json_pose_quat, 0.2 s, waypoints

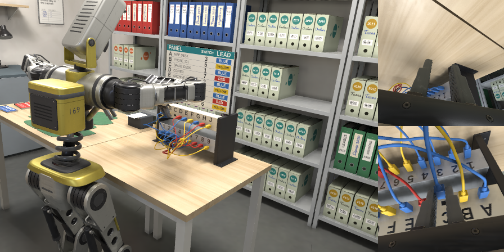R 527 -70 205, 56 -9 -82, 17 99 1, 15. L 469 241 145, 26 -45 -85, 96 23 17, 29. Base. Camera -805 -940 647, 84 46 -30, 50 -86 7
{"right": {"position": [0.527, -0.070, 0.205], "rotation": [0.295, 0.081, 0.952, -0.022], "gripper": 0.015}, "left": {"position": [0.469, 0.241, 0.145], "rotation": [0.253, 0.613, 0.742, -0.094], "gripper": 0.029}, "base": [0.000, 0.000, 0.000]}

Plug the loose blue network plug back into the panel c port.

{"right": {"position": [0.542, -0.073, 0.201], "rotation": [0.298, 0.082, 0.951, -0.025], "gripper": 0.000}}
